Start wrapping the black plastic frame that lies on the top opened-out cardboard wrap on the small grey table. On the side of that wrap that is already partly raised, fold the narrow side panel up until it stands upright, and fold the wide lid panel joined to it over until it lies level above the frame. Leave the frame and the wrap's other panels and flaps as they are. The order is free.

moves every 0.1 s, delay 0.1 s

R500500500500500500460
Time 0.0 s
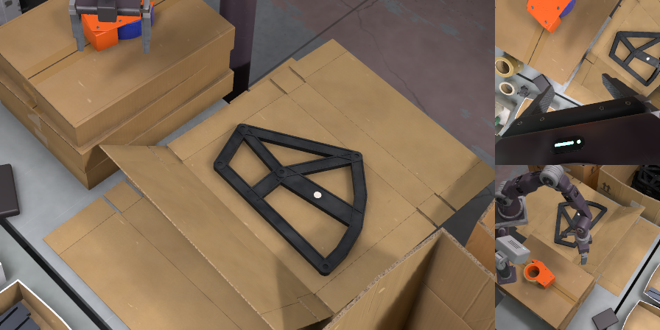C555 R455790522500600500600500501110e487676547

R503505494500498500460
R509513485499495500460
R516523474499491500500
R521530466498487499460
R523534461498485499477
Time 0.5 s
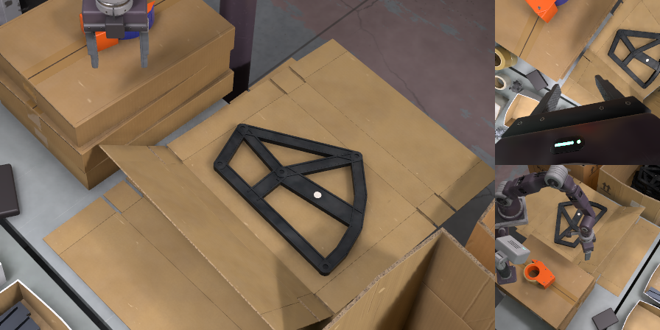C555 R459796515500600499600500510069e487679543

R523535460498485499500
R524535459498485500500
R524535459497486499500
R525535459497486499500
R524535459497486499500
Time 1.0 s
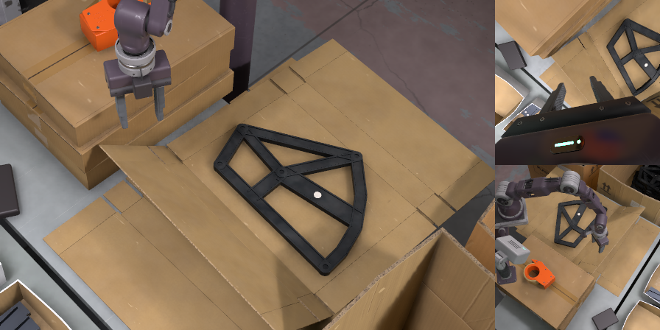C555 R471815493503600497593499536057e490699527

R525535459497485500500
R524534460497485500500
R524535460497485499500
R524536459497485499500
R521531464498487499500
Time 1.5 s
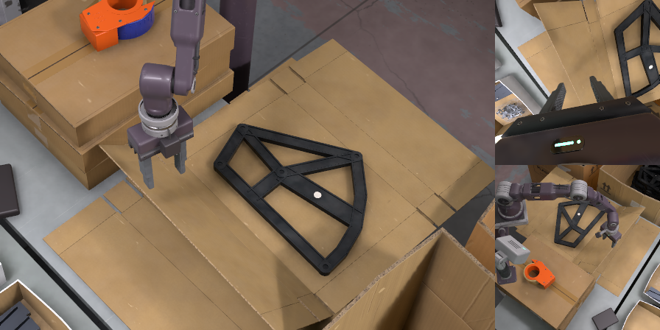C555 R483833473505600495581499559057e495723518

R516524471498490500500
R510515481498494500500
hold
hold
hold
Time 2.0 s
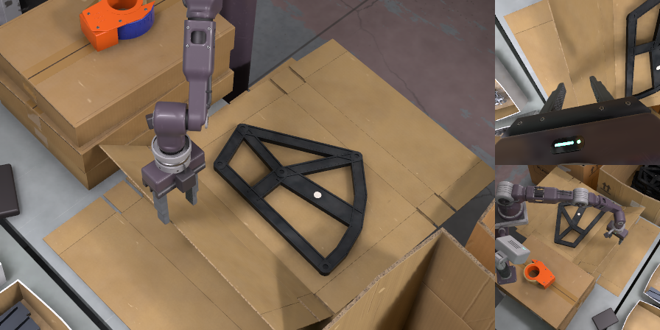C555 R488840465505600494574500567057e498735516

R499513499
R499527500499500499500
R501534501
R502531501499500500492
R502525501
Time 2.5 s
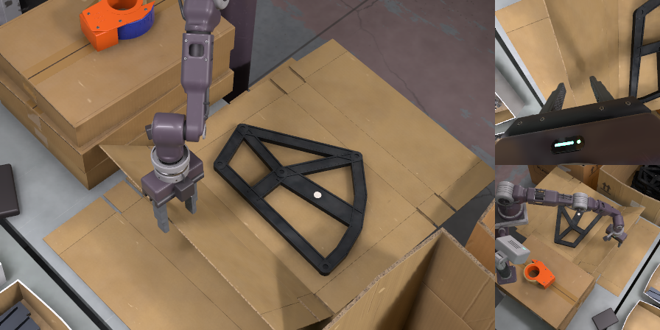C555 R488851465506600493574500567057e498747517

R502517502
R501509501
hold
hold
R500500500500500500493
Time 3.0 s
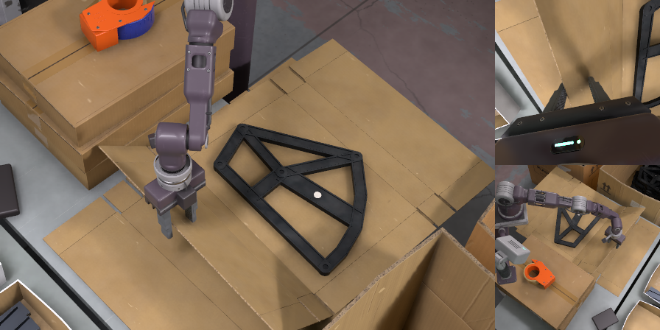C555 R489856465506600493574500567049e499752518

hold
hold
hold
R501498501500500501490
R503495503500500501490
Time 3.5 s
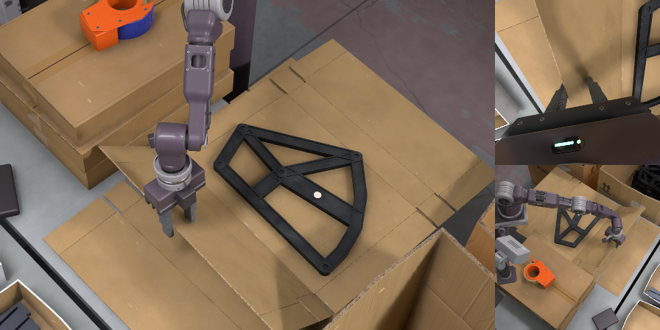C555 R489855466507600494574499567037e499751518

R505492505499500501490
R508489507499500501490
R510486509499500501490
R512484511499500501490
R514484513
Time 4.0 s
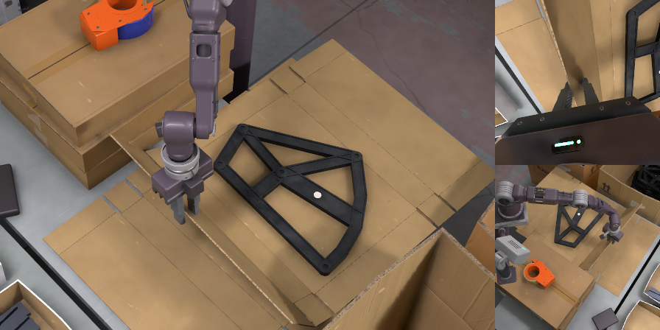C555 R494849470507600494575499566020e500738516

R516485515499500502490
R518487517
R518489517499499501493
R518492517
R517495515
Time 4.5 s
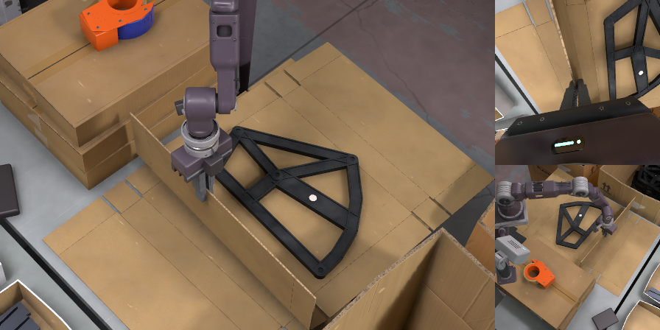C555 R502843478506600493574500567004e507724516

R514497512501500501495
R510499509
R505499505501500500500
R502500503
hold
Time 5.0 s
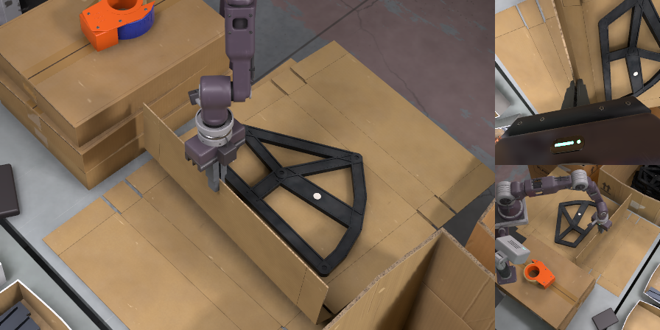C555 R506842481505600492575501566003e511721516

hold
R505499505499500503507
R511497510496500507500
R518495516492500512500
R521495520490500514500
R523496522488500515500
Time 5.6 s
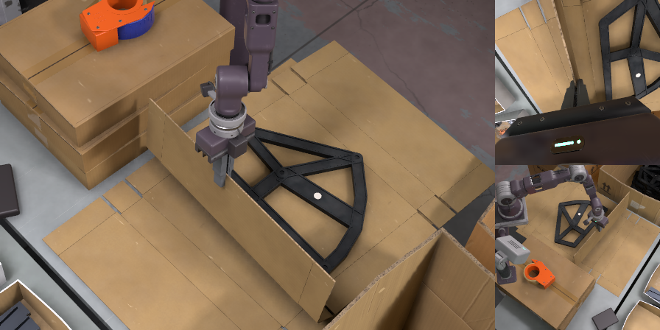C555 R511841485494598483574516565003e534718518

R524498523488500515500
R524501523488500515500
R523503522488500515500
R523505522488499515500
R522506520488499515500
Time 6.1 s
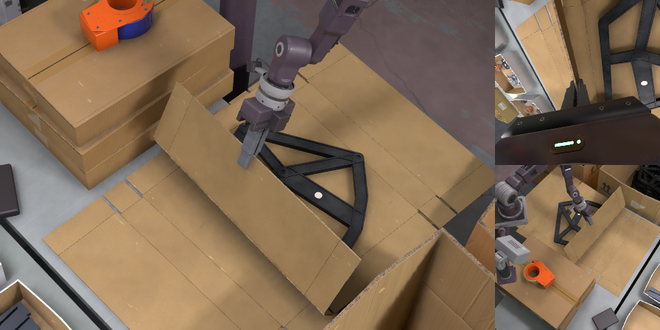C555 R522841496468586461565550557003e578735541

R517505515490499512500e542543564
R513505511493499508500e519523536
R510506508495498505500e504505509
R512508508496498504500e500499500
R511508509497500504500
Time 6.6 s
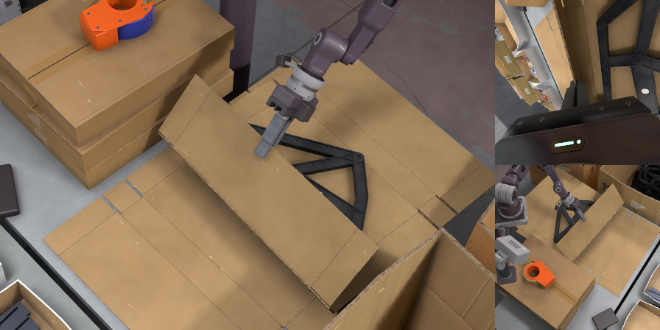C555 R529844502455572448554569548003e591748560

R515513512497500504500
R520520517499500503500e496504493
R522528521500500501500e493509489
R522535521502500499507e489514486
R518539517503500497507e486520485
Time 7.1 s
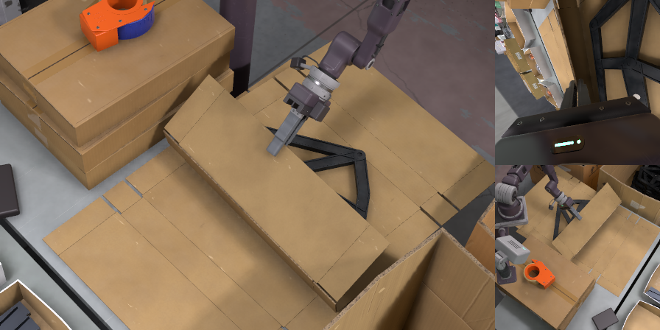C555 R537851509448564443548577543008e588752557

R514540514505500496507e484522483
R510538510505500495507e482520482
R506531506505500494507e485515485
R503522503505500495507e490508490
R501512501505500496507
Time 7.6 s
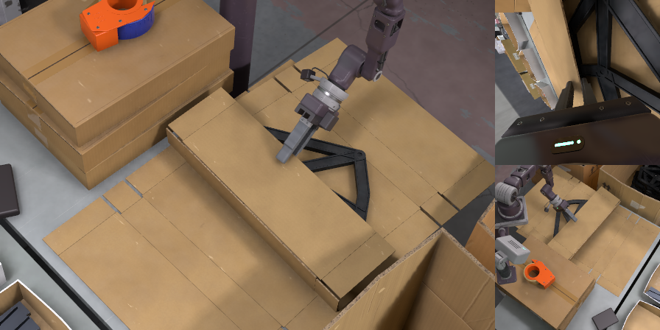C555 R543866514448564443548577543021e582763553

R500507501503500496507
R500504500502500497507
R500503500
hold
R500500500
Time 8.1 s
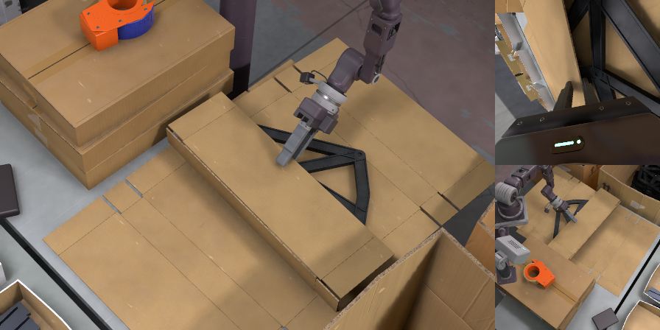C555 R543868514449566444549575544023e581763552

R499493499
R497485498
R496479496
R496480496501500500507
R499492499500500500507
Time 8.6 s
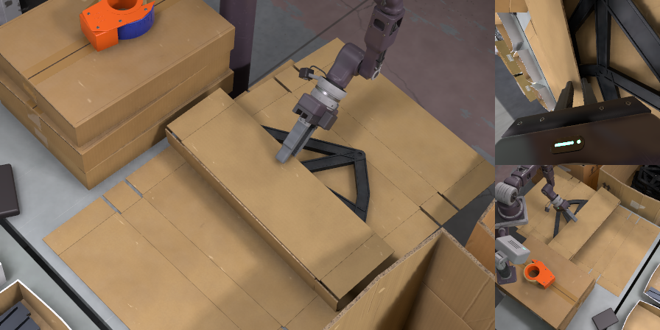C555 R542862513451568445550573545020e583755551

R503505503
R506515506499500500497e496515501
R506516505e493515497
R504511503
hold
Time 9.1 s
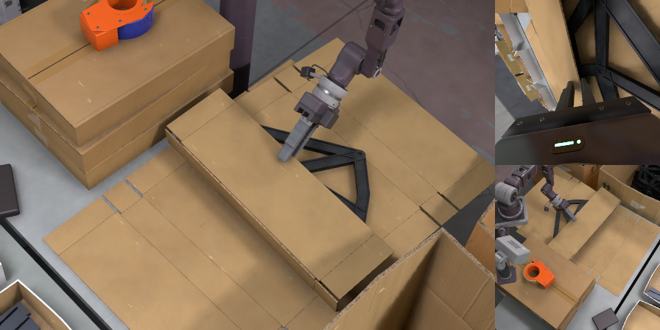C555 R543865515450566444550575544017e581760551

hold
R500501500500500500500
R501503501
R503507502
R504509503
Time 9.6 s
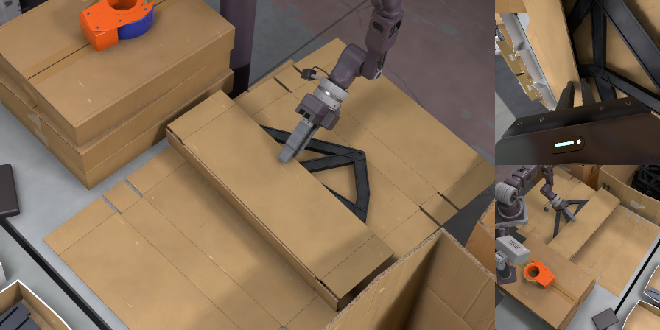C555 R544866515449565444549576544017e581762551

R504509504
R503506503501500499507
R503504502
hold
hold
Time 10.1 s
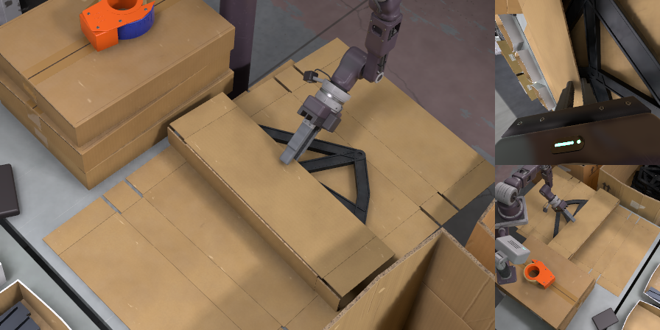C555 R545868516449565443548576543018e581764552

hold
R501501501
hold
hold
R501501501501500498516
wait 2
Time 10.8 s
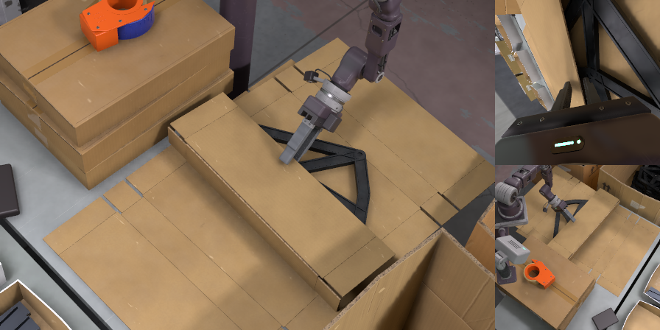C555 R545869516450566444549575544034e581764552

hold
R503496503
R509489508
R515480514501500499500e507479498
R519472517503501497500e508466495
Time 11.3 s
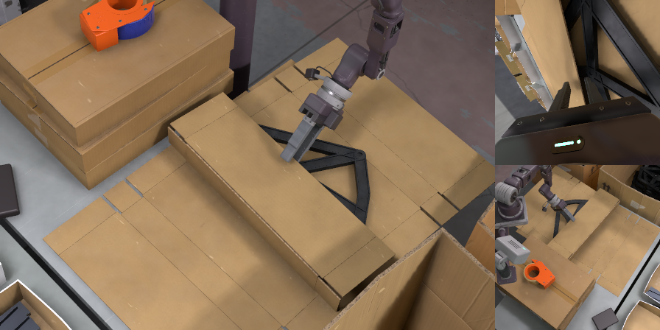C555 R547867518450566444550575544034e582762553

R519463517506501494540e507450491
R516454513509500490540
R510451509510500489540
R505454506511500489540
R502467503508501492540
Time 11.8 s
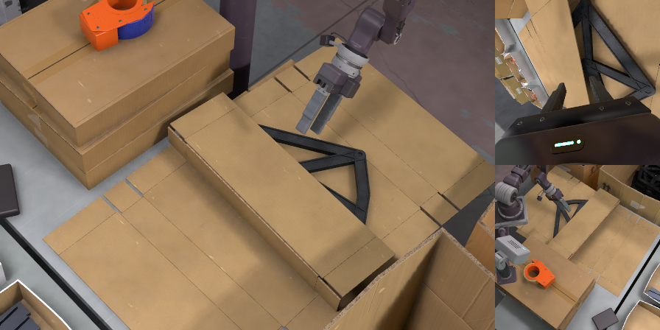C555 R555846525461579453560560553077e583729547

R500483501504501496525
hold
R499500500500500500500
hold
hold
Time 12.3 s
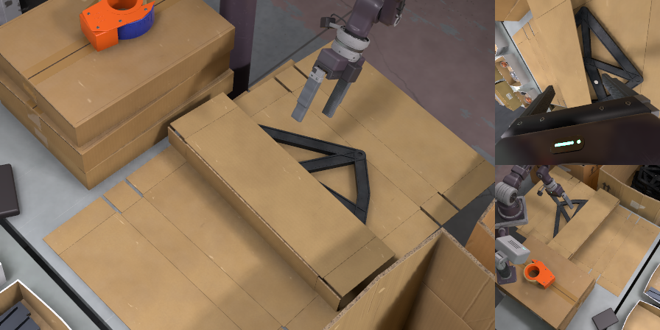C555 R556839526466584458563554556109e581723545

hold
hold
hold
hold
hold
